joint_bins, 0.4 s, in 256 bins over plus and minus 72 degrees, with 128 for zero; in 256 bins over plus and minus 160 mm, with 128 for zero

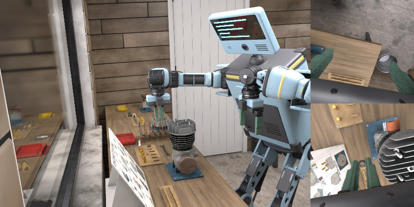R joints 119 35 -80 85 92 -102 -19, 566 -206 280, -1 0 -100, -94 34 1, 14. L joints 125 51 -79 126 105 -100 57, 389 205 302, 0 -1 -100, 34 94 -1, 110. Torso joints 406. Base. Camera 1253 959 672, -49 -84 -23, -86 51 -6

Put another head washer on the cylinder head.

136 117 123 135 137 130 147 0 128 128 128 128 128 128 128 255 128 128 128 128
